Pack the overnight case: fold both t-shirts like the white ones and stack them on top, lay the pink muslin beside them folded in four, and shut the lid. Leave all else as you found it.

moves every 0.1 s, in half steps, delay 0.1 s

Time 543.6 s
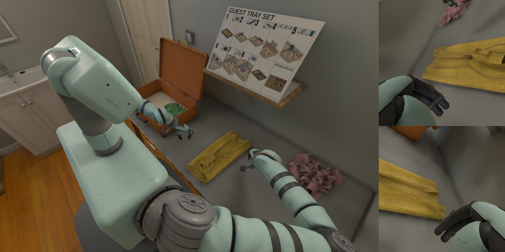C546 R558679360501600505513495599029t513519604i518560605m503560605e566615265 L482680404499600500402499479029t512482604i518440605m504440605e394619431

R442518505501518517500t500505500i500497500m500499500 L480496514500496497500
R441520503501518517500t500501500i500499500m500499500 L480496514500496500500
R445522504501518517500t500506499i500496500m500497500 L479498511500496500500
R446524506501518517500t500499500i500499500m500498500 L478498513500496500500
R446524506501520517500m500499500 L478498513500496500500
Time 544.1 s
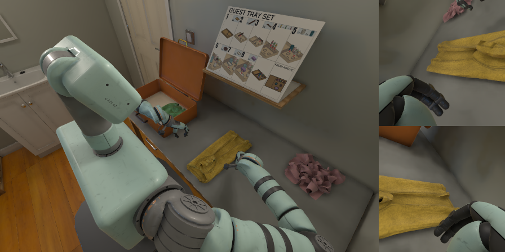C546 R544685362487599507529497596023t513522604i518558605m503559605e562625266 L477680407500600500403500475029t512482604i518440605m504440605e389616430

R445526507501520517500 L480498514
R447530509502518515500 L477498514500496500500
R448534507505520512500 L475498516
R448538504506522511500 L475496516500496500500
R448540504506520511500 L475496513
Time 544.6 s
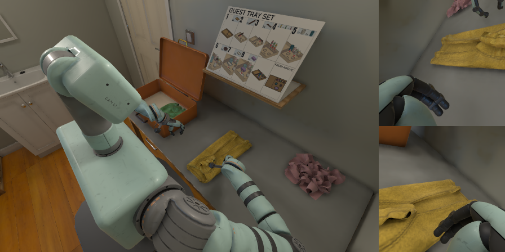C546 R527695365474595514549500587025t513520604i518558605m503558605e551643268 L470680412500600500404500472029t512482604i518440605m504440605e382610429

R452532511506520511500e452552505 L478498507501496499500
R456522519508520509500e454544512 L480498504
R459510531505512507500e462536528 L486500498500496500500
R460500539e471526541 L488502492500494500500
R456496543e472520550 L491504489500494500500
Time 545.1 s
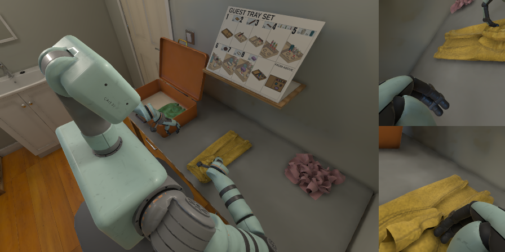C546 R516701371469593522560501580025t513520604i518558605m503558605e542653271 L465681413501600500405501468029t512482604i518440605m504440605e378608428

R453494546e470518554 L491504489500496500500
R452496551e468518557 L491504489500496500500
R452496548501500499500e465514557 L491504489500494500500
R465488530497498495500 L491504486501494501500
R478474510494496489500 L495506482501494501500
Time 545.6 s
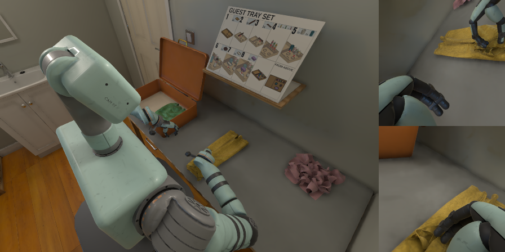C546 R503700385471593520559501581025t513520604i518558605m503558605e532658288 L463683411501600500407501463029t512482604i518440605m504440605e376611426

R484456491491496486500 L504510471500494500500
R489446479488496484500i500501500m500501500 L512512463500496500500e515540498
R491462474489496485500 L518512459500498500500
R494484471492496488500t500499500 L522510461500498500500
R498496466494496489500 L525510458
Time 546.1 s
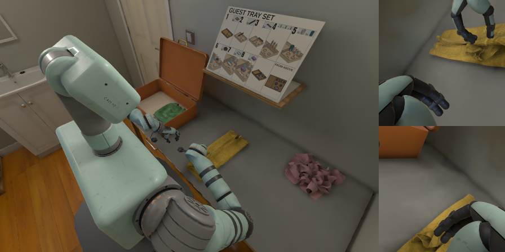C546 R500691380483598511556500583026t513520604i518559605m503559605e531659290 L466687402500600500409500460029t512482604i518440605m504440605e380622425

R501498460495498490500i500501500m500501500 L527510455
R505498456494498492500 L531510453
R507498453492498491500t500499500i500501500e510500474 L534510450
R511500448494498489500 L537508447500498500500
R514500443494496489500t500499500i500501500m500501500 L541508445e554560473
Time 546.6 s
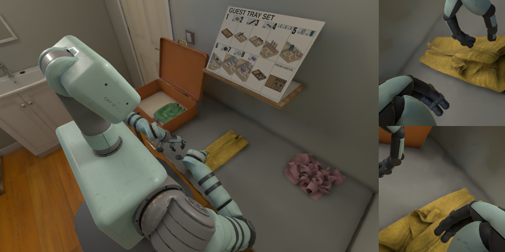C546 R502691369491599506554500584028t513519604i518560605m503560605e531659284 L474690390500600500409500459029t512482604i518440605m504440605e388636421

R516502437492496491500 L545508441e559560470
R519502437494498492500t500499500 L546506442e559558464
R517502448495498493500 L537506453e548544468
R512500463497498495500 L528502466
R505498480497500497500 L513500482
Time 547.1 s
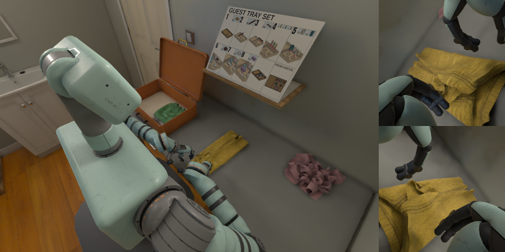C546 R507692353499600501552500586030t513518604i518560605m503561605e536658270 L486692376500600500409500459029t512482604i518440605m504440605e404652411

R500498494 L503498494
hold
hold
hold
hold
hold
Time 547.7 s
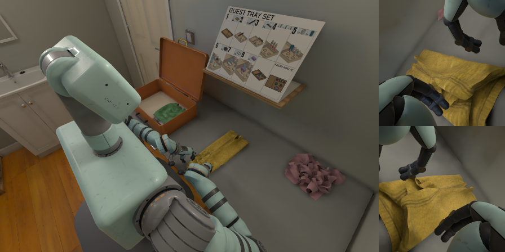C546 R507692353500600500552500585030t513518604i518560605m503561605e536658270 L486693375500600500409500459029t512482604i518440605m504440605e405653411

R500498500
hold
hold
hold
R517492502501494499500 L503492500500504500500i500499500
R539486508501488496500 L506488503500510500500t500501500m500499500
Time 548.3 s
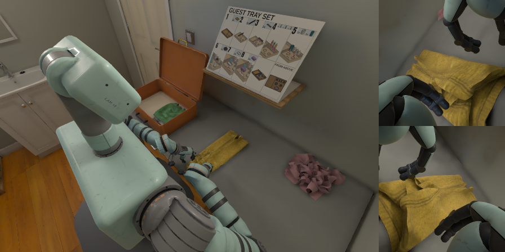C546 R508692353499600500552500585030t513518604i518560605m503561605e536658270 L486692375500600500409500459029t512482604i518440605m504440605e405653411

R556482515503482494500i500499500m500499500 L510486504500514500500
R566480522503478494500i499500500m501500500e565438502 L513484504500518500500t501502500i500499500m500499500
R568478526503476494500t501505500i500497500m500499500 L516482503500520500500
R564480530504474493500t500501500i500499500m500499500 L514482502500520500500m500499500
R560482532505474494500t501506499i500496499m500498499 L513484501500520500500
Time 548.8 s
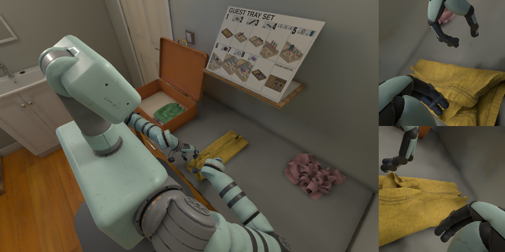C546 R525688359505600502534496594027t513520604i517559605m504560605e552642271 L490689377500600500404500474032t513483604i518438605m504438605e409647417

R557484535505476494500t500499500i500499500m500499500 L514486502500520500500i500499500m500499500
R556488537504476493500t500503500i500498500 L513490504500520500500
R553492540504476493500t500498501i500501501m500499501 L513494504500520500500t500501500m500499500
R550494543504476493500t500503500i500498500m500499500 L514494502500520500500
R546496547504474493500t500499500i500501500m500501500 L517494502500520500500
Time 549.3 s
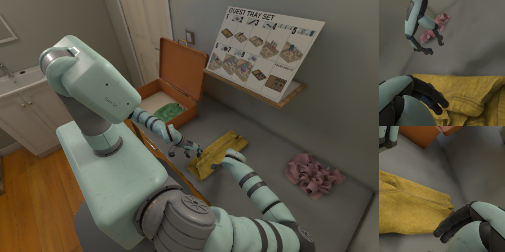C546 R539685369510599507513492599023t513522604i518557605m503559605e559632274 L494687377500600500400500491033t513484604i518437605m504437605e412642422

R544498556502476491500m500499500 L517498502500520500500
R539500567502476489500i500501500 L518500500500522500500
R533502578502476489500 L518500500500522500500e524476516
R529506585501476490500 L521500500499520499500e525476514
R525508586501474490500 L521502500499520499500
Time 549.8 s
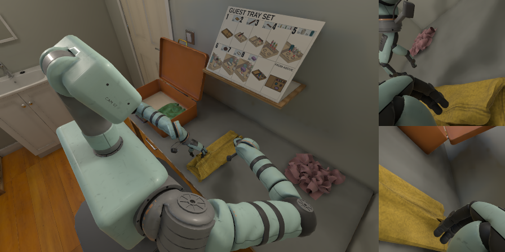C546 R552686388516598512486490598024t513521604i518558605m504557605e561622294 L500687378500600501401500513034t513484604i518437605m504437605e419635426

R520508585502474489500 L520504499500522500500
R516510578502476489500i500499500 L517504499500522500500
R514512569502476489500i501500500 L514506499500520500500
R507516552502476489500t500504499i500497499m500498499 L510508498500520500500
R502522534502478489500t500501500i500499500m500499500 L505512497500520500500
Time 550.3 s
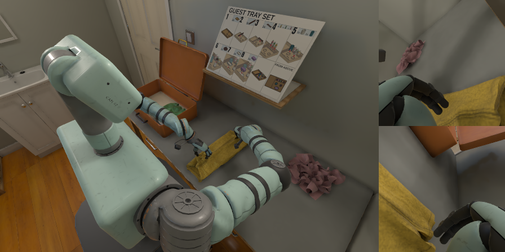C546 R559690411522596518462491592023t513521604i518557605m504557605e550622316 L505689378500600500405500532034t513484604i518437605m504437605e424631428

R498538514501484493500t500504500i500497500m500499500 L504526498500514500500
R496550502501492496500t500499501i500501501m500501501 L500542497500508500500
R497548497501496499500i500501500 L500544497
R497538497 L500536497
R496520496 L499518499
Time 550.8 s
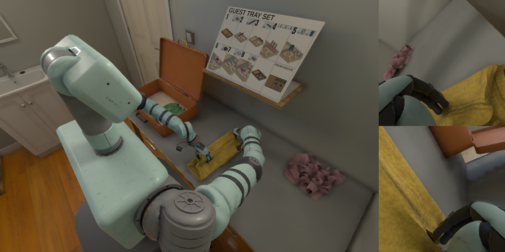C546 R559700414524595522453492588021t513523605i518556605m504557606e538630323 L506698378500600500409500541034t513484604i518437605m504437605e426633426

L497504497
R497496495
hold
hold
R498496496
